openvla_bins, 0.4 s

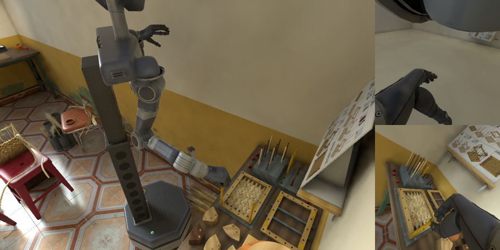R 153 261 959, 29 75 59, 95 -26 -13, 10, tips 15 31 124, 16 60 126, 5 51 122, -10 40 66, -21 39 60. L -146 -511 1280, 86 14 48, -50 33 80, 96, tips 15 12 123, 21 -106 124, 4 -106 125, -13 -107 122, -28 -104 102. Base. Camera 980, -5 -79 -62

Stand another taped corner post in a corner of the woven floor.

162 97 123 128 128 128 25 128 128 128 128 128 128 128 128 128 128 128 128 128 128 128 128 128 128 128 128 128 255 128 128 128 128 128 128 128 128 128 128 128 128 128 128 128 128 128 128
